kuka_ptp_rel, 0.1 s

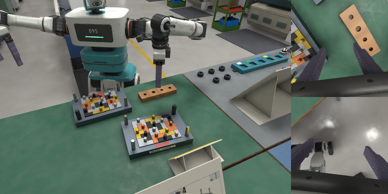R joints 126 73 -95 109 -69 114 -125, 360 -371 218, 0 0 -100, -26 -97 1, 128. L joints 109 77 -86 116 104 -108 -46, 359 369 157, 0 0 -100, -100 -6 0, 70. Torso joints 313. Base. Camera 1080 416 638, -77 -12 -63, -14 99 -2

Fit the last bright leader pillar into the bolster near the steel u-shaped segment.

END
